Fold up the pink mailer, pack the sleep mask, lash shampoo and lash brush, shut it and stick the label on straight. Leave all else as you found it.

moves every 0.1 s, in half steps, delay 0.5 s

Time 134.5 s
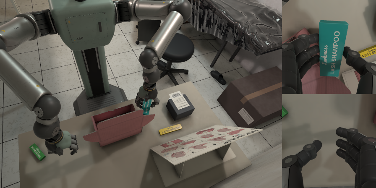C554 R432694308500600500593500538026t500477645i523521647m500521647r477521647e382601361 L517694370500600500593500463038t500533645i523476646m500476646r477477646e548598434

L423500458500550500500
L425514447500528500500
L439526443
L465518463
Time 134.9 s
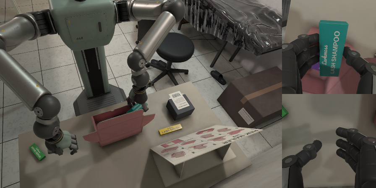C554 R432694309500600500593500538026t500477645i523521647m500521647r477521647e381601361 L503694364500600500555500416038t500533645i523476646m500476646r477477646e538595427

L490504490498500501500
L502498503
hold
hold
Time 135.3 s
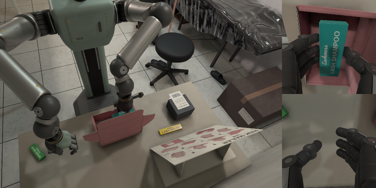C554 R432694308500600500593500538026t500477645i523521647m500521647r477521647e381601361 L489697354500600500539500408038t500533645i523476646m500476646r477477646e523597416

hold
L499516503
L499534503
L501550504
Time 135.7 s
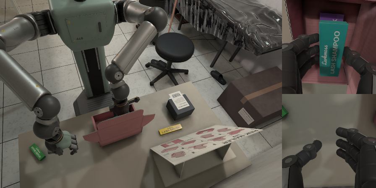C554 R432694309500600500593500538026t500477645i523521647m500521647r477521647e381601361 L488698352499600500539500408038t500533645i523476646m500476646r477477646e522598415

L501556504
L499548503
L499538503
L501528504
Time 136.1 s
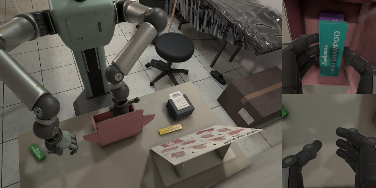C554 R432694308500600500593500538026t500477645i523521647m500521647r477521647e381601361 L488702352499600500539500408038t500533645i523476646m500476646r477477646e522601414

L501520504t500494499i500503500m500503500r500502500
L501510502t500498500i500501500m500501500r500501500
Lt500501500i500499500m500499500r500499500
hold
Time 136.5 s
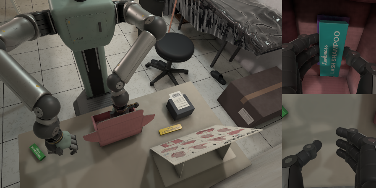C554 R432694308500600500593500538026t500477645i523521647m500521647r477521647e381601361 L488713352499600500539500408038t500533645i523476646m500476646r477477646e522607412

Lt500501500i500499500m500499500r500499500
Lt500501500i500498500m500498500r500498500
Lt500503499i500496500m500496500r500496500
Lt500506500i500490501m500490501r500490501
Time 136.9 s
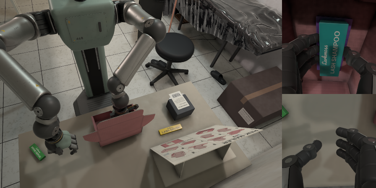C554 R432694309500600500593500538026t500477645i523521647m500521647r477521647e381601361 L488715352499600500539500408040t500534645i523476646m500476646r477477646e522609411

Lt500505500i500487501m500487501r500486501
Lt500502500i500486501m500486501r500486501
L499498506i500492501m500491501
L499472503t500499500i500499500m500499500r500499500e491480501
L502454503t500498500i500503500m500503500r500503500e495470506
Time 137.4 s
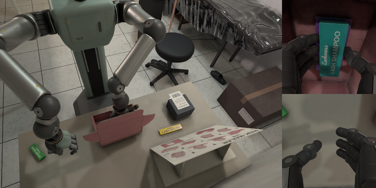C554 R432694308500600500593500538026t500477645i523521647m500521647r477521647e381601361 L488715352499600500539500408045t500537645i523473645m500474645r477474645e522609411

L501464504
Lt500498500
L501498502
Li500501500
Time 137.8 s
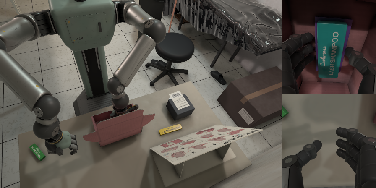C554 R432694308500600500593500538026t500477645i523521647m500521647r477521647e381601361 L488715352499600500539500408060t500539645i523461647m500461647r477461646e521607411

hold
hold
hold
L502498503
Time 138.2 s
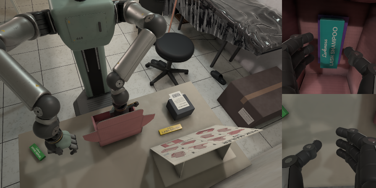C554 R432694309500600500593500538026t500477645i523521647m500521647r477521647e381601361 L488709352499600500539500408056t500538645i523464647m500464647r477464647e522605412

hold
hold
L501498504
hold
L499478503t500499500i500501500
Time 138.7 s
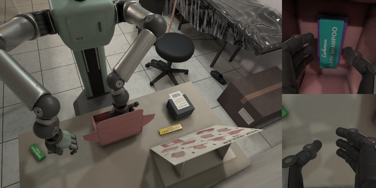C554 R432694308500600500593500538026t500477645i523521647m500521647r477521647e381601361 L488709352499600500539500408055t500537645i523465647m500464647r477465647e522605413

L501444502t500495500i500503500m500503500r500502500
L512428518t500499500i500501500m500501500r500501500
L529438550t500496500i500502500m500503500r500503500
L554456568t500501500i500499500m500501500r500501500
L574478566m500500499
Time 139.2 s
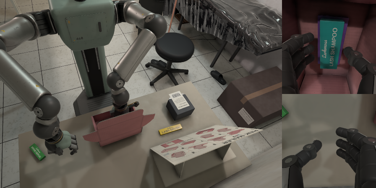C554 R432694308500600500593500538026t500477645i523521647m500521647r477521647e381601361 L488708352499600500539500408055t500537645i523465647m500464647r477465647e522603413

L587494557m500499500e562488552
L590500547502502499500
L596498534
L597498518500502500500e549520537
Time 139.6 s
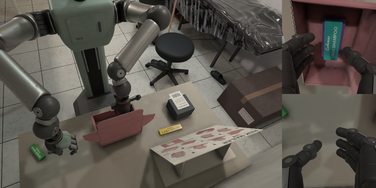C554 R431694308500600500593500538026t500477645i523521647m500521647r477521647e381601361 L492696359500600499539499408050t500534645i523466647m500466647r477466647e531595422

L599498500500504500500e537526523
L601500482
L595500462502502499500
L582498443502504499500e484530462
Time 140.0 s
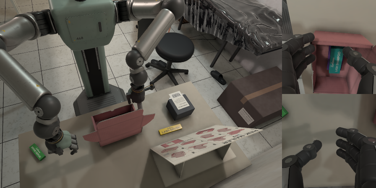C554 R432694308500600500593500538026t500477645i523521647m500521647r477521647e381601361 L512694370500600499538500408052t500535645i523466647m500466647r477466647e545593434

L571506434
L564520434499502498500
L554540441
L542566455499502498500e466576443
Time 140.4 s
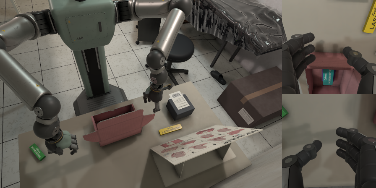C554 R432694309500600500593500538026t500477645i523521647m500521647r477521647e381601361 L536694367499600500536500407052t500535645i523466647m500466647r477466647e550597437

L524564474
L510534490
hold
hold
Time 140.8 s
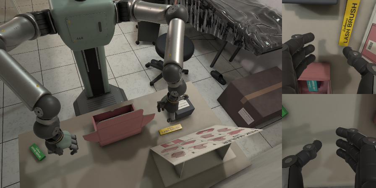C554 R432694308500600500593500538026t500477645i523521647m500521647r477521647e381601361 L550697354499600500534501406052t500536645i523466647m500466647r477466647e543606425

hold
hold
hold
L497500502
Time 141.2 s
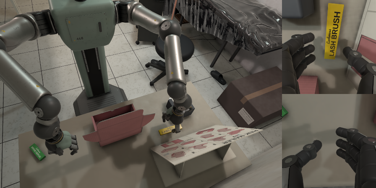C554 R432694308500600500593500538026t500477645i523521647m500521647r477521647e381601361 L555708349499600500534501406052t500536645i523466647m500466647r477466647e540614421

L497500502
hold
hold
L503526498500502500500e490534485
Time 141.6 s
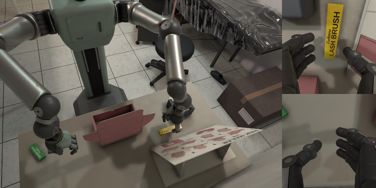C554 R432694308500600500593500538026t500477645i523521647m500521647r477521647e381601361 L555708349500600500534500406052t500536645i523466647m500466647r477466647e541614421

L508550494e484558477
L508550497e490548482
L503532501
L499524506
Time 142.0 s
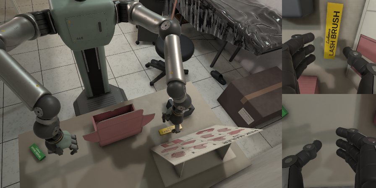C554 R432694309500600500593500538026t500477645i523521647m500521647r477521647e381601361 L555708349500600500534500406052t500536645i523466647m500466647r477466647e540614421

L498522504
L498512504
Li500501500m500501500
Lt500497500i500503500m500503500r500503500
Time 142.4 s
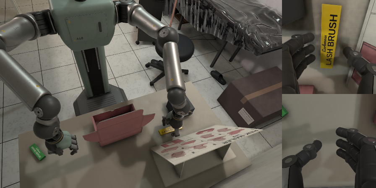C554 R432694308500600500593500538026t500477645i523521647m500521647r477521647e381601361 L556718347499600500533500406052t500536645i523466647m500466647r477466647e539622418

Lt500493500i500507500m500507500r500506500
Lt500490500i500510500m500510500r500510500
L499508503t500488500i500512500m500512500r500512500
Lt500488500i500512500m500512500r500511500
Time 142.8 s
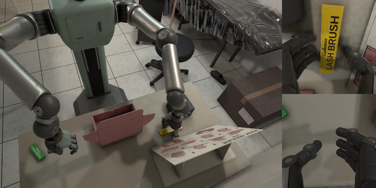C554 R432694309500600500593500538026t500477645i523521647m500521647r477521647e381601361 L556720347500600500533500406052t500536645i523466646m500466646r477467646e539624417

Lt500497500i500501500m500501500r500501500
Lt500494499i500502500m500502500r500502500
Lt500491497i500504499m500503499r500503499
hold
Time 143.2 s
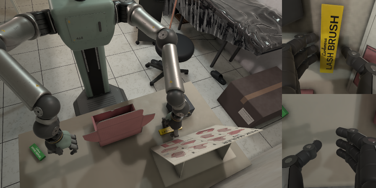C554 R432694309500600500593500538026t500477645i523521647m500521647r477521647e382601361 L556719347500600500533500406038t500530645i523474647m500474646r477474646e539624417

Lt500492498m500504499r500504499
L499508506
hold
hold
